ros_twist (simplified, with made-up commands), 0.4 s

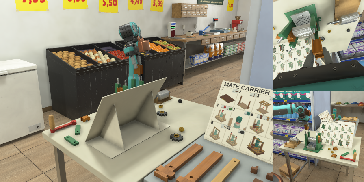R 621 -235 1094, 40 15 -91, -35 94 0, 29. Base. Camera 1889 -863 1401, -85 42 -31, 44 90 0

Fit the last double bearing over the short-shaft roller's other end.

twist: {linear: {x: -0.002, y: -0.001, z: -0.002}, angular: {x: 0.01, y: 0.00, z: 0.02}}
gripper: {position: 0.019}
cmd_vel: {linear: {x: 0.000, y: 0.000}, angular: {z: 0.000}}
